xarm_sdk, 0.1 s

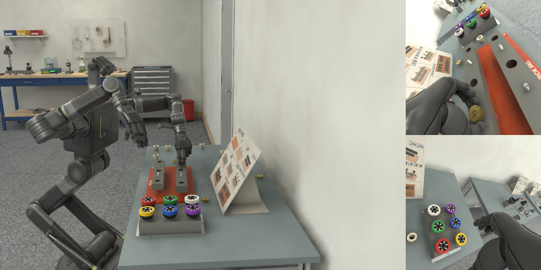R 473 -431 321, 0 0 -100, 88 -47 -1, 96, tips 15 -12 123, 21 106 124, 4 106 125, -13 107 122, -28 104 102. L 492 10 91, -1 0 -100, -54 84 0, 33, tips 15 -22 124, 24 -70 125, 6 -70 125, -10 -40 59, -22 -40 55. Base. Camera 1094 -1652 706, -27 93 -26, 96 28 -1
right.set_servo_cartesian([473.2, -431.2, 321.1, -179.7, -0.1, 61.9])
right.set_gripper_position(850)
right.move_thumb(15.0, -12.0, 123.1)
right.move_index(21.1, 105.6, 124.2)
right.move_middle(4.0, 106.3, 125.3)
right.move_ring(-12.5, 106.7, 121.6)
right.move_little(-28.1, 104.4, 102.2)
left.set_servo_cartesian([491.6, 10.5, 91.0, 179.7, -0.2, -147.6])
left.set_gripper_position(294)
left.move_thumb(15.2, -22.1, 123.9)
left.move_index(23.5, -70.4, 125.0)
left.move_middle(5.7, -70.1, 125.1)
left.move_ring(-9.8, -40.3, 59.4)
left.move_little(-21.6, -40.2, 54.6)
base.move(0.0, 0.0, 0.0)

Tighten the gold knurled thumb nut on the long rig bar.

right.set_servo_cartesian([473.3, -431.2, 321.5, -179.8, -0.1, 61.9])
left.set_servo_cartesian([491.5, 9.4, 90.9, 179.7, -0.2, -128.6])
left.set_gripper_position(299)
left.move_thumb(15.1, -22.2, 124.0)
left.move_index(23.5, -70.7, 125.0)
left.move_middle(5.7, -70.4, 125.1)
left.move_ring(-9.9, -40.6, 62.3)
left.move_little(-20.6, -38.2, 57.6)
